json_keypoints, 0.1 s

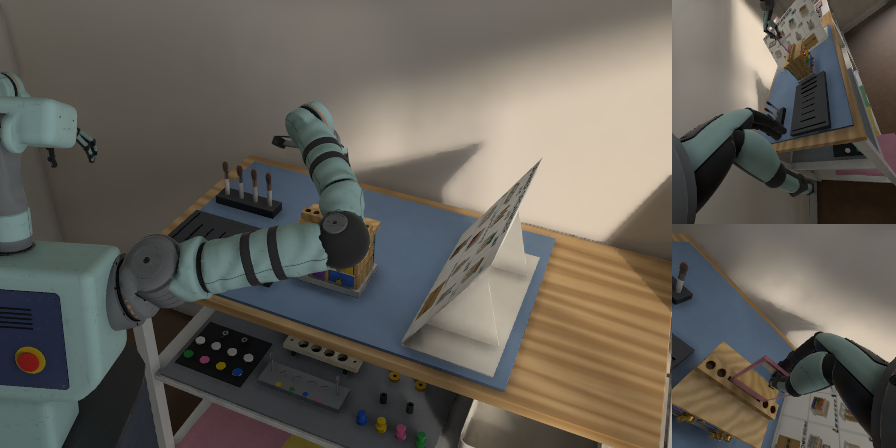R 486 -488 1033, -3 -7 -100, 89 -45 1, 1, tips 13 32 105, 18 44 106, 4 46 105. L 541 102 1017, 2 -9 -100, -26 96 -9, 69, tips 12 1 105, 18 -80 105, 3 -80 105. Base. Camera -749 -574 1799, 82 5 -58, 8 -100 2
{"right": {"points": [489.2, -480.1, 1152.2, 476.9, -483.8, 1032.5, 495.3, -493.1, 1032.6], "thumb": [12.8, 31.6, 105.0], "index": [17.7, 43.7, 105.9], "middle": [4.0, 46.0, 104.7]}, "left": {"points": [538.4, 112.2, 1136.9, 529.5, 144.5, 1013.4, 552.4, 59.2, 1021.3], "thumb": [12.5, 1.4, 104.6], "index": [17.6, -79.6, 105.3], "middle": [3.2, -80.2, 105.2]}, "base": [0.0, 0.0, 0.000]}

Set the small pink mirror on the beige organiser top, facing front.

{"right": {"points": [489.8, -481.4, 1148.4, 478.0, -483.8, 1028.6, 495.8, -492.8, 1028.6], "thumb": [16.3, 46.2, 100.0], "index": [17.3, 37.7, 102.9], "middle": [4.1, 42.8, 103.1]}, "left": {"points": [538.4, 112.2, 1136.9, 529.5, 144.3, 1013.3, 552.5, 59.1, 1021.3], "thumb": [12.4, 1.4, 104.6], "index": [17.6, -79.7, 105.3], "middle": [4.0, -79.7, 104.7]}}
